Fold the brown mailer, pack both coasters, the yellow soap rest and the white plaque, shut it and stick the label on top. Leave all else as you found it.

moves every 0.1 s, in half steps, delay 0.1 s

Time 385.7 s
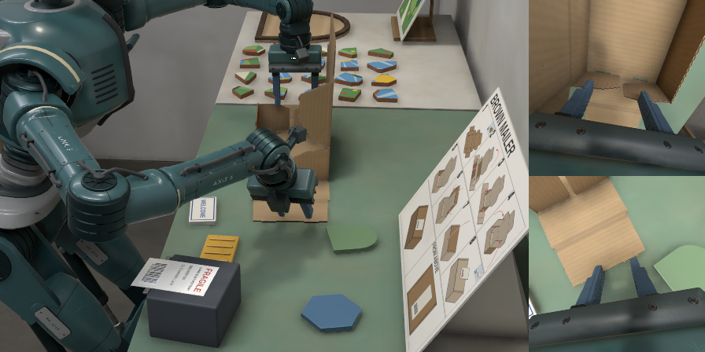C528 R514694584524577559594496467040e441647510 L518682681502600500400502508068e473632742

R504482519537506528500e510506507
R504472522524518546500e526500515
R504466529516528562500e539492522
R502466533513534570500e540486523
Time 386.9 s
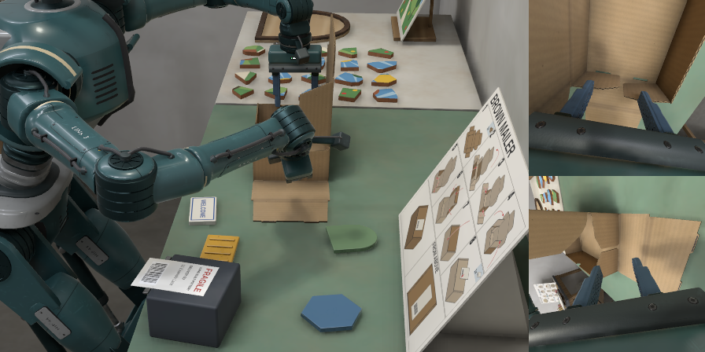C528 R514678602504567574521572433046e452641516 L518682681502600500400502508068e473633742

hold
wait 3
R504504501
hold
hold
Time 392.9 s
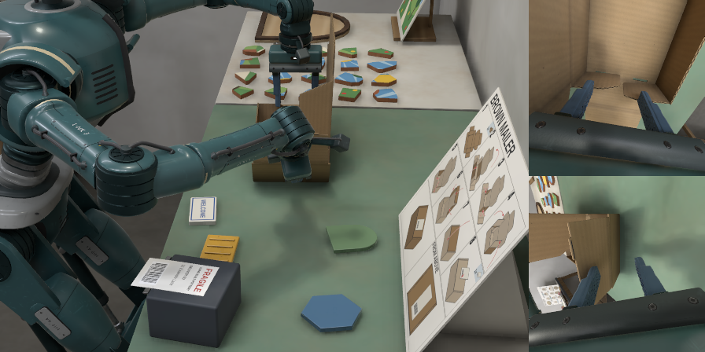C528 R513678605504567574510573433062e454638518 L518682682502600500400502508068e473633742

R499502550504514515500e522494520
R501510552505506506500e521498519
R504514554509500501496
R505512552507500500500
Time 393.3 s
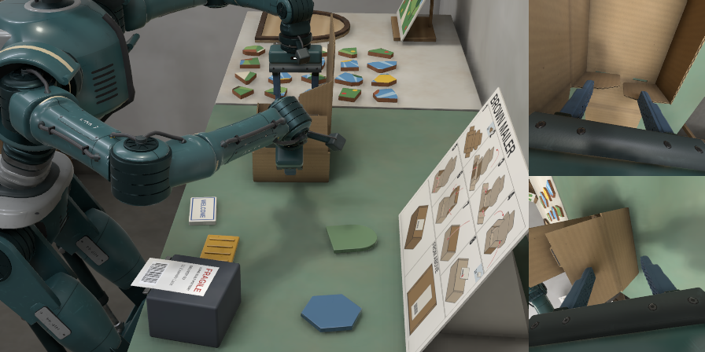C528 R513678614504565576497576435070e458637521 L518682682502600500400502508068e473633742

R505506549503500499494
R501510544492498502500
R501516537479498503500
R501520530460500502500
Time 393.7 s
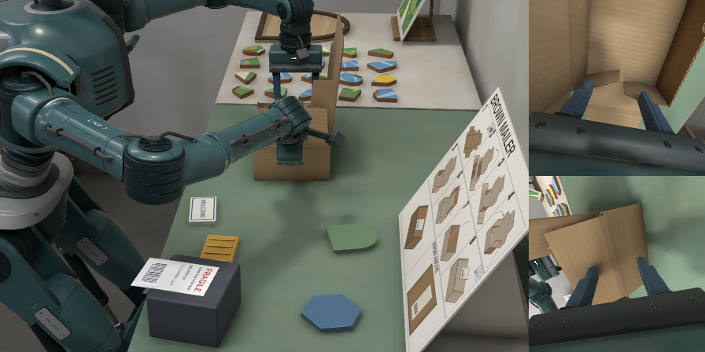C528 R514679623504563577497577437060e462638526 L518682681502600500400502508068e473633742

R501522523444500503500
R500526517437500503500e546418585
R500530510437500503495e540426593
R502532504440500503500
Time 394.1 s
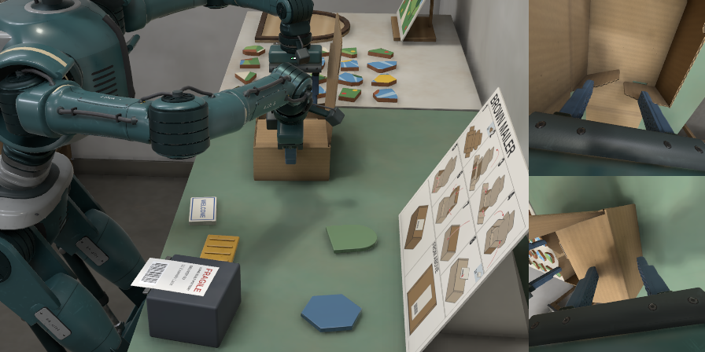C528 R514683628502586551495551414060e471624539 L518682681502600500400502508069e473633742

R501534498440500503493
R502532494446500502500
R502532489450500502490
R503526485457500502500
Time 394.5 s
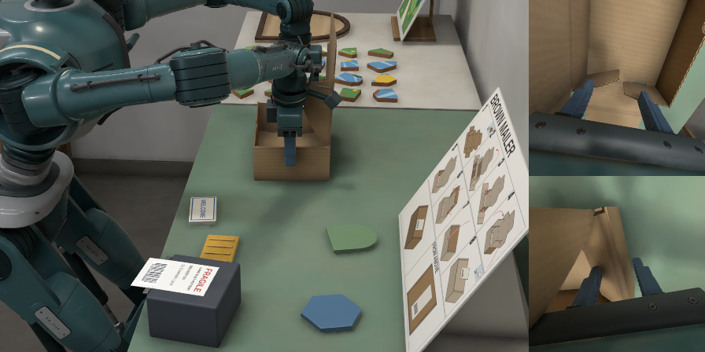C528 R514688628501599511495511401049e477615559 L518682681502600500400502508068e473632742

R502518482464500502484
R502510482477500501500e501490534
R502506479487500501468
R501506477492502502500
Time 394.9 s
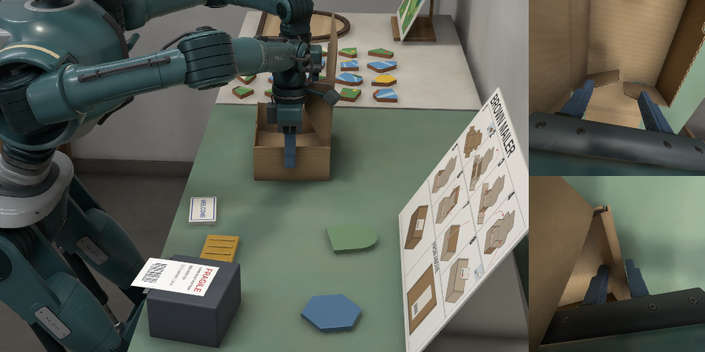C528 R514691627500599488495488401028e479614571 L518682681502600499400502508068e473632742

R501504477
R502504482497502501500
R503504485502500501500
R502506489509500501500
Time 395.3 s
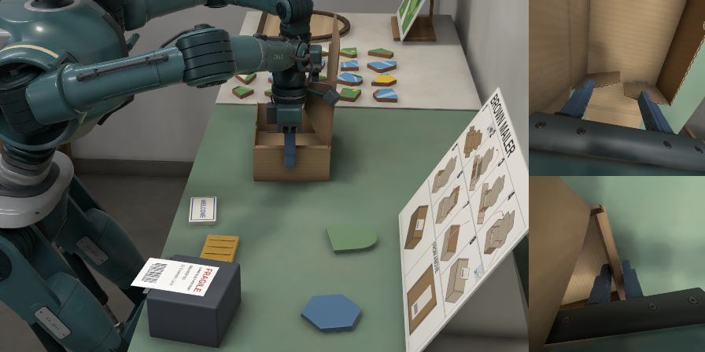C528 R514690624500599490495490401012e478613568 L518682681502600499400502508069e473632742

R502504489516502501500
R503502488516502501500
R503500488512502501500
R502500489509502501500
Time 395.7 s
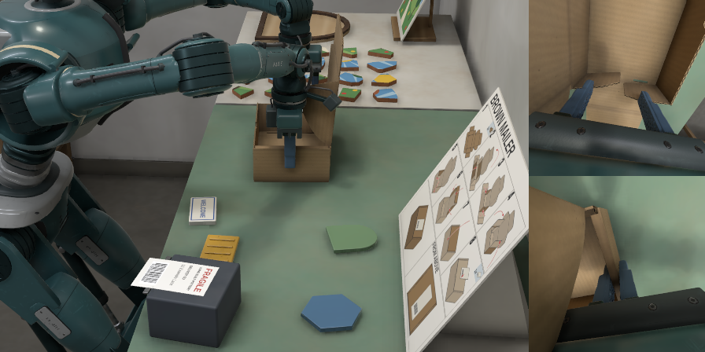C528 R514691624501600502496502400010e478615561 L518682681502600499400502508069e473632742

hold
hold
R504502491497502501504
R505504489492502502500
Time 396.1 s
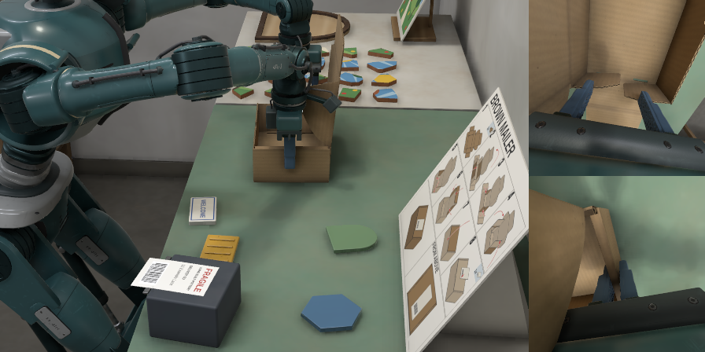C528 R513691624501600503495503400010e478614561 L518682681502600499400502508069e473632742

R504512491
R504518491
R504526491
R504532491496502502500
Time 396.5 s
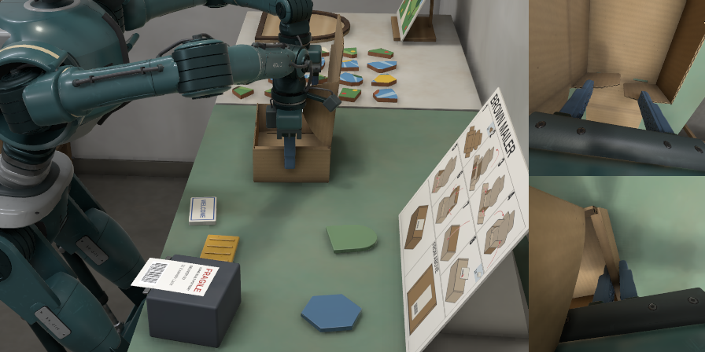C528 R513691624501600500495500400010e478615562 L518682681503600499400503508068e473632742

R504536491
R504536491496502502500
R502532489493502503500
R501528491
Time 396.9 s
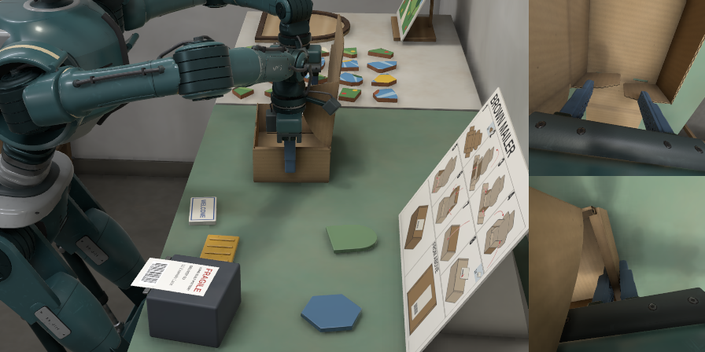C528 R514693624502600499496499400010e478616563 L518682681502600499400502508068e473632742

hold
hold
R502524494495502504490 L501522506
R501524498 L500516507
R503522499 L500504510
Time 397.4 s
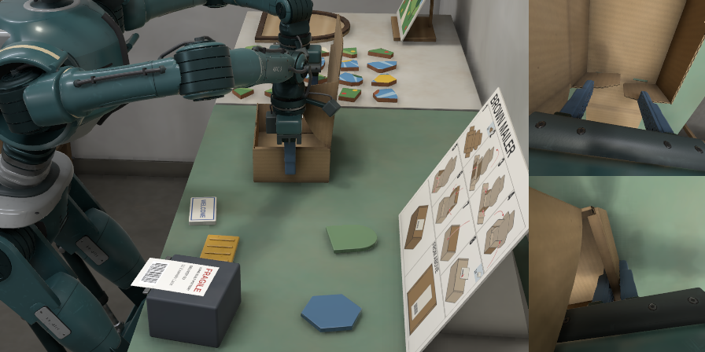C528 R514694624502600498495498400010e478616563 L518682681502600499400502508068e473632742

L501490513499500504472
R501514498e502500511 L504472522
R501508498 L507464532502498501500
R505506493 L509476540
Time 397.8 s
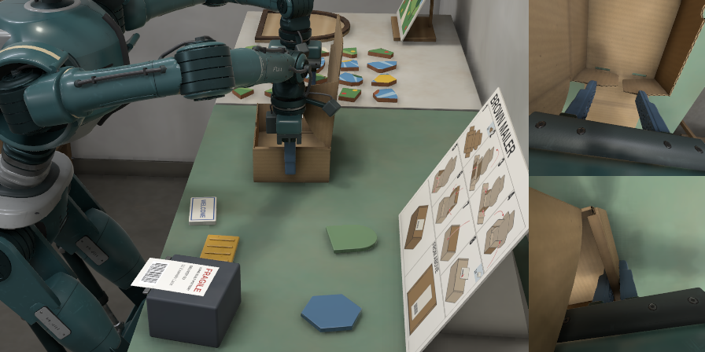C528 R514694624502600498495498400009e478615564 L518677685500600499400500508051e471631744

R507506486 L514492543500498500500
R511506474 L520504538
R513506463 L525512527
R518506452497504505500 L531516519
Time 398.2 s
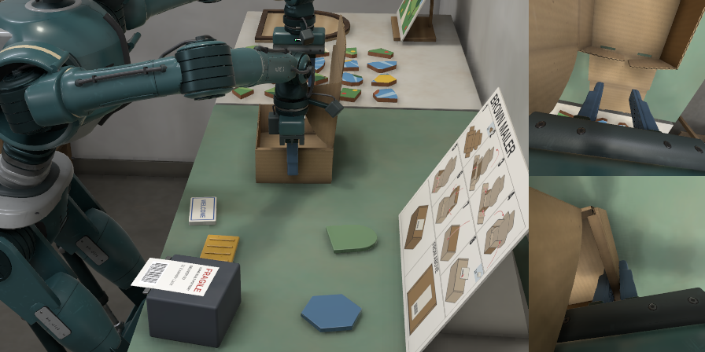C528 R515694622502600498495498400009e478615562 L520676693500600500400500507040e469631747

R522506447497506505500 L536520510500502500500
R525506442496506502500 L538526504500504500500
R527506439e494504474 L540528501500504500500
R526506440496504502500e493500478 L540528501500504500500
